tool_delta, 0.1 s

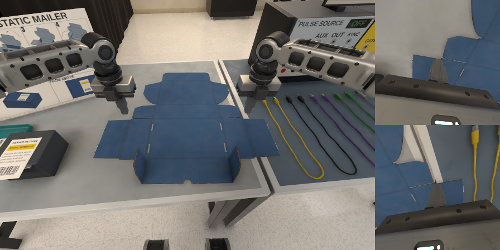R 209 388 400, 0 100 -1, 100 0 1, 0. L -216 388 395, 0 100 -1, 100 0 1, 0. Base. Head -1 50. Camera 434, 0 76 65, 100 0 0

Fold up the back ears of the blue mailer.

R526504525499501500500 L526496525501501500500 B500500500
